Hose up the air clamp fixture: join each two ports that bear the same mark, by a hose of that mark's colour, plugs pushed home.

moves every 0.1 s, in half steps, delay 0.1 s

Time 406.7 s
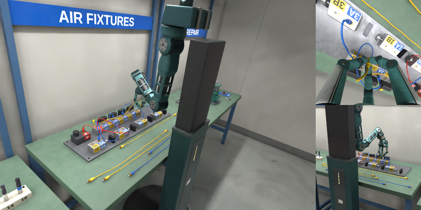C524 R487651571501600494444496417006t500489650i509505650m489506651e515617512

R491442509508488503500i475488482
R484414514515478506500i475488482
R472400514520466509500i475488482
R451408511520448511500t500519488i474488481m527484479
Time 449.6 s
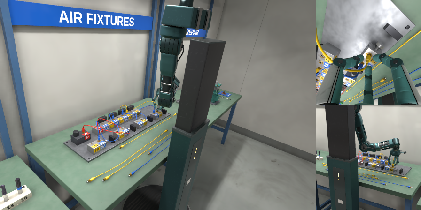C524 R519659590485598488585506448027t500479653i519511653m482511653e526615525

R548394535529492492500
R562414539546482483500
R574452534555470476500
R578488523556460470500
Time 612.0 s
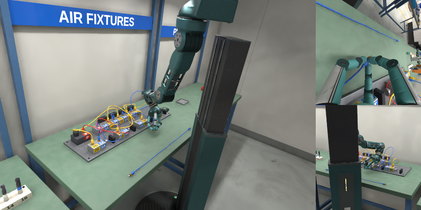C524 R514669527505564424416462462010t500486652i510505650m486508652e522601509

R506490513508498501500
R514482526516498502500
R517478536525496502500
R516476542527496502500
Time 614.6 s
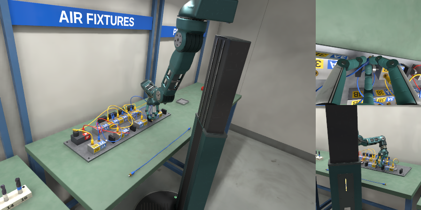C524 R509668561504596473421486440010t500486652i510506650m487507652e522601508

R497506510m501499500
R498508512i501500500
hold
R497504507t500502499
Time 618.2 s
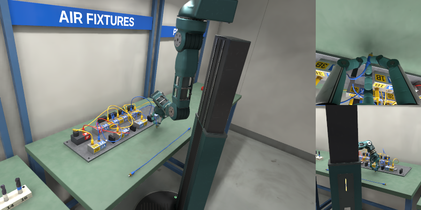C524 R519672550487598512422497437011t500487651i512507651m488507651e540607472

R500508500
R500510500
R500508500t500501500i498499499m501499500
R500504498499500496500
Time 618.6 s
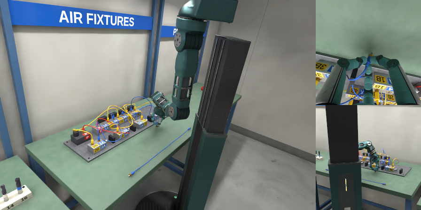C524 R519674550487598512422497437011t500487651i512507651m488507651e539607472

R501502494497500494500
R503500492497502490500i499500500
R503500492497502490500
R501500492495502491500
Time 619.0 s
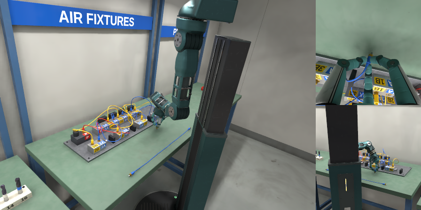C524 R519674549491599511422500437011t500487652i512507651m487507652e539607473

R503500492495502491500
R501502494495500491500
R501502496497500494500
R502502498
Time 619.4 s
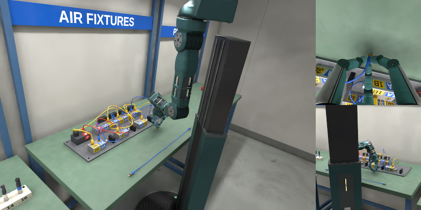C524 R520674547498600508421503438011t500487652i512507652m487507652e539607475

R502504498
hold
R500502500500500498500
hold
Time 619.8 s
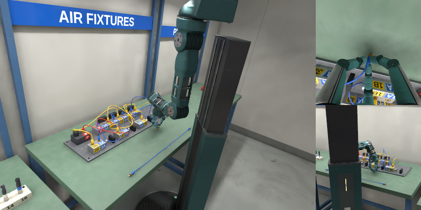C524 R520675547498600507421503438011t500487652i512507652m487507652e539607475

hold
hold
R502496498509500507500t500503499i497499499m504498498
R501494496518500514500i496499498
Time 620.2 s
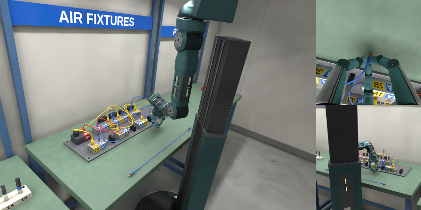C524 R520675547499600507421504438011t500487652i512507652m487507652e538607475

R501492496527500518500t500502499i497499498
R502494498531500520500i498499499m503498499
R504496497533500519500i498500499
R502498498533500519500i499500500
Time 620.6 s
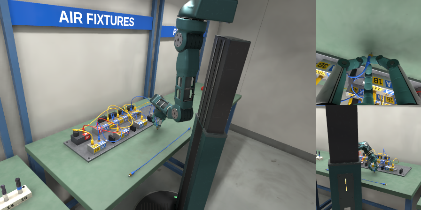C524 R520673547488596524421505439010t500487652i511507651m488507652e544606466

R500500498531500520500i498500499
R502502498529500518500
R502502498520500513500
R499502496511500508500
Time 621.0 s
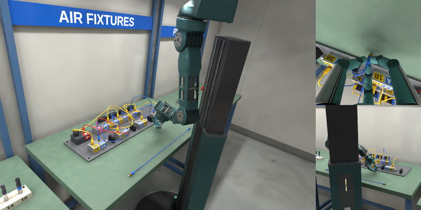C524 R520673547475586544420507440010t500487652i512507651m488507652e548603456

R500502498
R500502500502500502500
Ri499500500m503498498
hold
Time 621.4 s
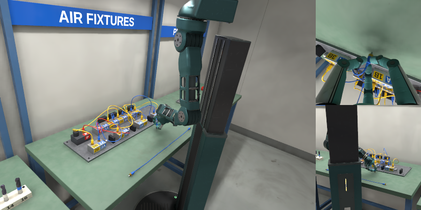C524 R519673547472583548420507441010t500487652i512507651m488507652e549603453

hold
R502502498
R503504495
R503506495
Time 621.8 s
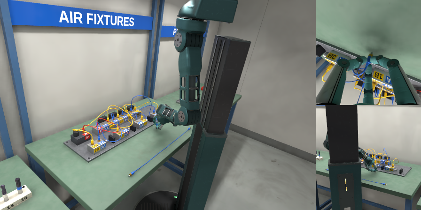C524 R520673547471583549420507441010t500487652i512507651m488507652e549603453

R504506497500500498500i499500500m501499499
R502506500491500491500i500501500m501499499
R500504502480498485500i500501500
R498504502471498482500t500501499i500501500
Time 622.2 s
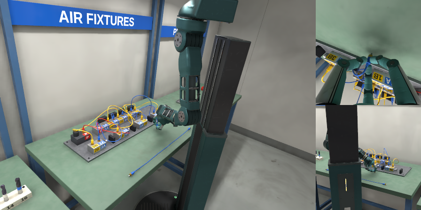C524 R520674546473584547420508441011t500488652i512507651m487508652e549603454

R497504505469498478500i499500500
R495502505467498479500
R495500505467498479500t500500501m503498499
R497500505469498478500
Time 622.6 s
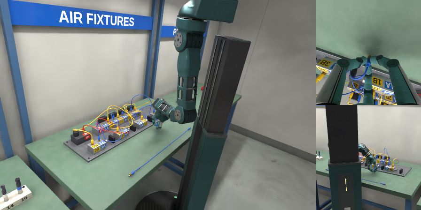C524 R520675546486595528422507438011t500488651i512507651m487508652e545606463

R495500507471498480500
R497500505480498487500m501499500
Rt500501499
R500500500
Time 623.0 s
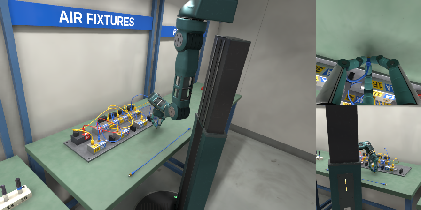C524 R520675547498600509423505436011t500487652i512507652m488507651e539607474

hold
hold
Rt500506497i492496496m508496496
Rt500514493i483491489m517490489
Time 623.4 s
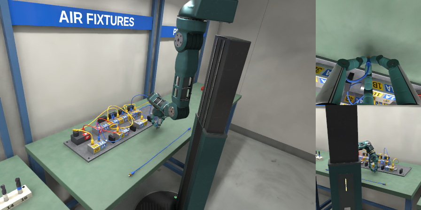C524 R520675547499600509423505436011t500487652i512507652m487507652e539607474

R500498500t500521487i474486480m526485481
Ri475486480m526485481
Ri475486481
hold
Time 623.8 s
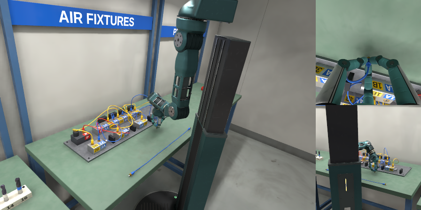C524 R520675547499600509423505436006t500489651i510506650m489506651e539607474

R500488500
R500468500
R493440497500498500500
R483416492500494500500
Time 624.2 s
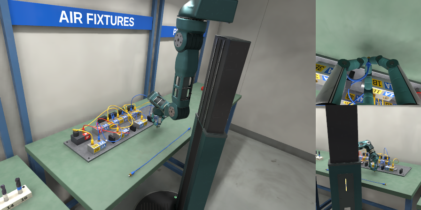C524 R520672547499600509423505436006t500489650i510506650m489506651e539607474

R463400483500488502500t500521487i474486480m527485480
R437394471500482502500t500524485i471484476m530483476
R411406457500476502500t500526482i468482472m533481472
R391428443498470500500t500527480i466481469m534481469
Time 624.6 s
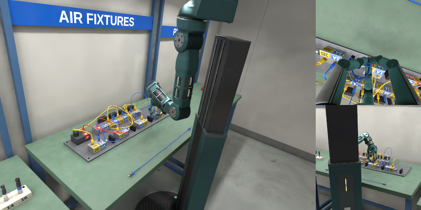C524 R512652543497600509429505430006t500490650i510506650m489506651e540607474

R378444439500464502500
R370450440503458504500i467482470
R372458444505456505500
R377472449503458506500
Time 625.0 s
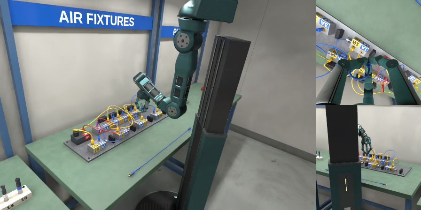C524 R488639531494599510448505415006t500490650i510506650m489506651e535607479

R394496453500468502500
R423526455495486495500
R450540465493496493500
R474538477
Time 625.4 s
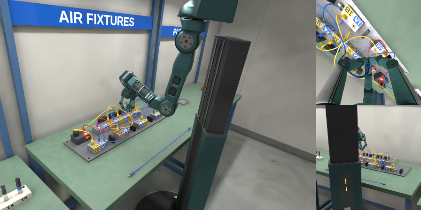C524 R467637521492599509467506406006t500490650i510506650m489506651e525606482

R490526489
R499514494t500522486i471485477m529484477
R500504498t500518489i475487482m525486482
Ri475487482m525486482
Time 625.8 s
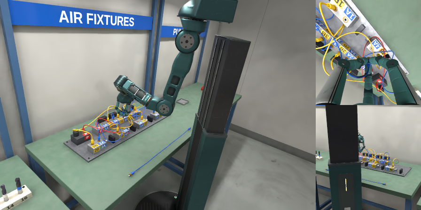C524 R464643517494600507468505405006t500490650i510506650m489506651e523606482

Ri475487482m526486482
Ri475487481m526486481
Rt500519488i475487481m526486481
Ri475487482m526486481
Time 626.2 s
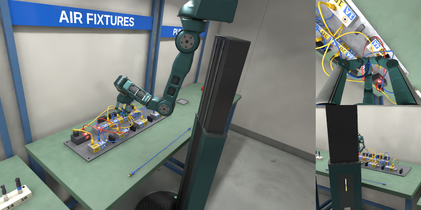C524 R464643517494600507468504405006t500490650i510506650m489506651e523606482

Ri475487482m526486481
Ri475488482m526487481
Ri475488482m526487481
R495504505i475488482m526487481
R488510514i475488482m526487481
R485516520502502500500i475488482m526487481
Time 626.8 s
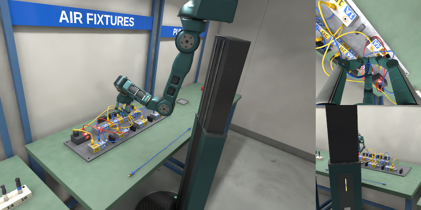C524 R463644518494600507468505405006t500490650i510506650m489506651e523606482

R483520523i475488482m526487481
R486528518502500502500i475488482m526487481
R492538511i475488482m526487481
R498542502i475488482m526487481
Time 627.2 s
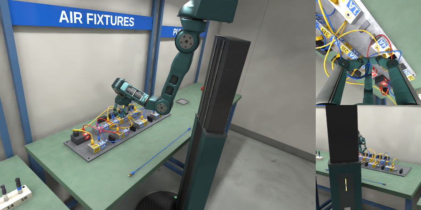C524 R460649522494599508467505406006t500490650i510506650m489506651e520606483

R502542498i475488482m526487481
R506536489i475488482m526487481
R511526478i475488482m526487481
R514514472i475488482m526487481
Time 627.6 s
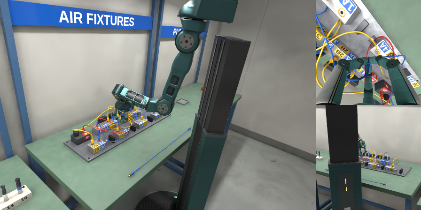C524 R461657521493599508467506406006t500490650i510506650m489506651e522606483

R514506472i475488482m526487481
R511502480i475488482m526487481
R506500489i475488482m526487481
Ri474488482m526487481
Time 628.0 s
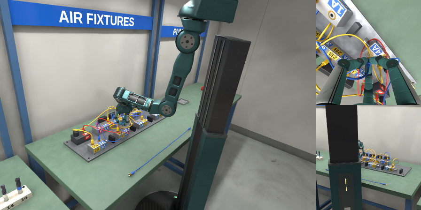C524 R463659516493599508467506406006t500490650i510506650m489506651e526607481

Ri474488482m526487481
R500500500i474488482m526487481
Ri474488482m526487481
Ri474488482m526487481
Ri474488482m526487481
Ri474488482m526487481
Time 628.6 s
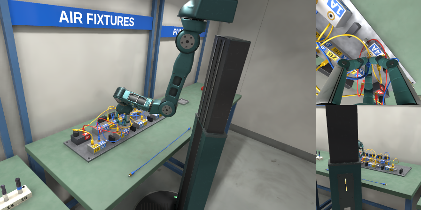C524 R463659516493599508467506406006t500490650i510506650m489506651e526607481

Ri474488482m526487481
Ri474489482m526487481
R500502502t500519489i474489481m526487481
R499504508i474489481m526487481
R499508508i474489482m527487481
R499510506i474489481m526487481
R500508500i474489481m526487481
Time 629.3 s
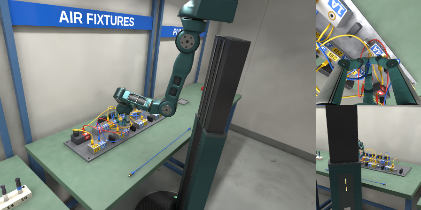C524 R463660517493599508467506406006t500489651i510506650m489506651e526607481

R501504496i474489481m526488481
R503502493i474489481m527488481
R505502491i474489481m527488481
R503500492i474489481m527488481
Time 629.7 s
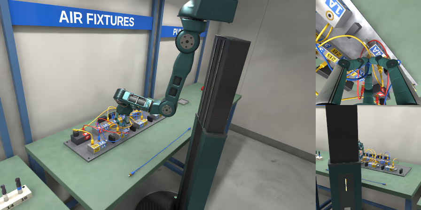C524 R463661516493599508467506406006t500489651i510506650m489506651e526607481

Ri474489481m527488481
Ri474489481m527488481
R500500500i474489481m527488481
Ri474489481m527488481
Ri474489481m527488481
Ri474489481m527488481
Ri474489481m527488481
Ri474489481m527488481
R500498502503500504500i474489481m527488481
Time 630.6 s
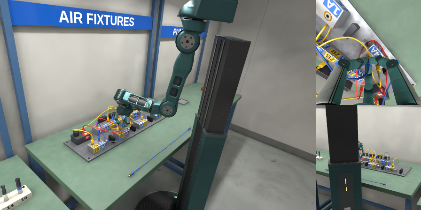C524 R464661515493599508467506406006t500489651i510506650m489506651e527607481

R501496504507500509500i474489481m527488481
R501496506514498512500i474489481m527488481
R501498506518498514500i474489481m527488481
R501502504520500511500i474489481m527488481
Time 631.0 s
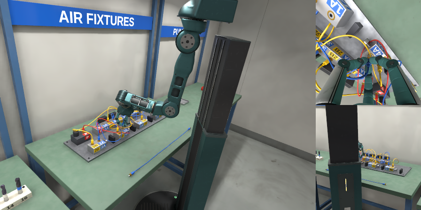C524 R464660516487598515468510406006t500489651i510506650m489506651e530607480

R502506500518500510500i474489481m527488481
R501508496513500508500i474489482m527488481
R505506491i474489482m527488481
R504502487502500502500i474489481m527488481
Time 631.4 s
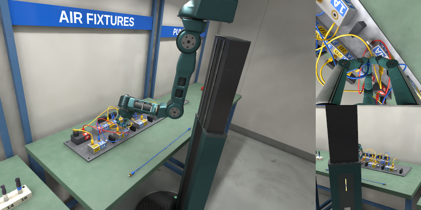C524 R464661516480595526467518408006t500489651i510506650m489506651e535607479

R506500487i474489481m527488481
R504500489i474489481m527488480
R503500493i474490481m527488480
Ri474490481m527488480
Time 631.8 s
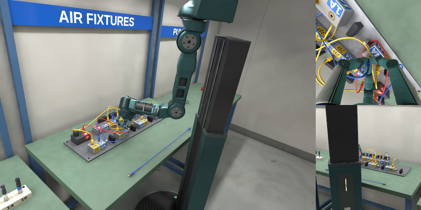C524 R465661514480594526467518408006t500489651i510506650m489506651e536607479

R502500498i474490481m527488481
Ri474490482m527488481
Ri474490482m527488481
Ri474490482m527488481
Ri474490482m527488481
Ri474490482m527488481
R498500502498500498500i474490482m527488481
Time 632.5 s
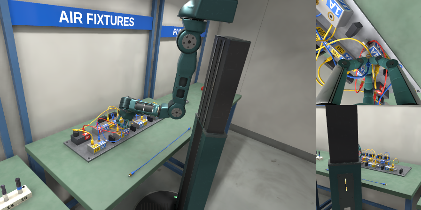C524 R465661514480595526467518408006t500489651i510506650m489506651e537607479

R498502502495500497500i474490482m527488481
R499502504489500494500i474490481m527488480
R497502507480500491500i474490481m527488480
R495502509476500487500i474490482m527488481
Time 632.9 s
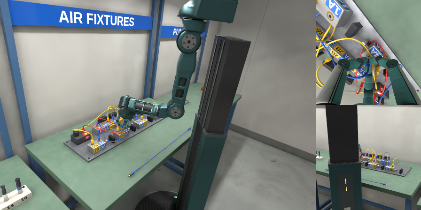C524 R465662514482596522467516407006t500489651i510506650m489506651e535607479

R495502509476500485500i474490482m527488481
R495504509478500487500t500520487i472489480m529487479
R497504507482500490500t500523485i469487476m532485475
R498504502489500494500t500526482i466485472m534483471
